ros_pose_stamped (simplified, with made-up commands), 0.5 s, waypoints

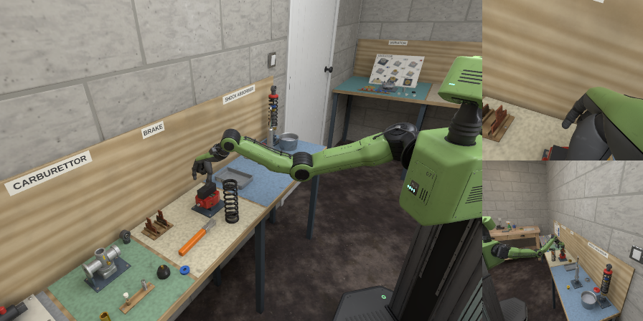R 738 -406 166, 25 17 -95, 60 -80 1, 38, tips 15 11 124, 15 84 125, 7 43 74, -10 40 66. Base. Camera 741 554 768, -15 -86 -48, -98 19 -3
pose: {position: {x: 0.7385, y: -0.4057, z: 0.1656}, orientation: {x: -0.937, y: -0.313, z: -0.150, w: 0.043}}
gripper: {position: 0.0376}
thumb: {thumb_x: 0.0155, thumb_y: 0.0109, thumb_z: 0.1244}
index: {index_x: 0.0153, index_y: 0.0837, index_z: 0.1254}
middle: {middle_x: 0.0067, middle_y: 0.0433, middle_z: 0.0739}
ring: {ring_x: -0.0096, ring_y: 0.0402, ring_z: 0.0659}
base: {forward: 0.0000, left: 0.0000, turn_left: 0.000}

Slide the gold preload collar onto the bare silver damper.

pose: {position: {x: 0.6971, y: -0.5253, z: 0.1402}, orientation: {x: -0.965, y: -0.180, z: -0.192, w: 0.001}}
gripper: {position: 0.0386}
thumb: {thumb_x: 0.0154, thumb_y: 0.0101, thumb_z: 0.1241}
index: {index_x: 0.0154, index_y: 0.0834, index_z: 0.1254}
middle: {middle_x: 0.0069, middle_y: 0.0433, middle_z: 0.0741}
ring: {ring_x: -0.0101, ring_y: 0.0402, ring_z: 0.0667}
